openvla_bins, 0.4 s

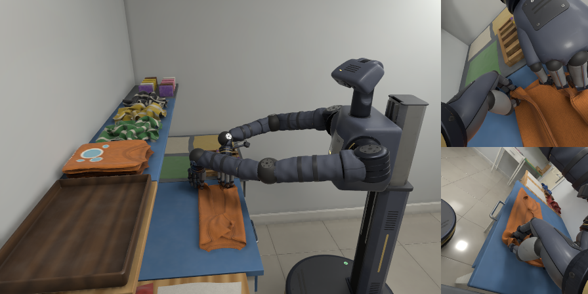R 44 177 1418, 3 96 29, -1 29 -96, 0, tips 16 44 122, 22 59 125, 5 58 125, -13 54 122, -27 55 109. L -89 184 1411, 3 93 36, 17 35 -92, 2, tips 17 -41 122, 22 -58 125, 4 -58 125, -13 -52 121, -28 -54 110. Base. Camera 1556, -2 -91 -41

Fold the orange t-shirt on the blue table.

128 99 108 142 126 129 1 128 128 128 128 127 128 128 127 128 128 127 128 128 128 128 128 98 108 137 127 129 1 128 127 128 128 129 128 128 128 128 128 129 128 128 129 128 128 128 128
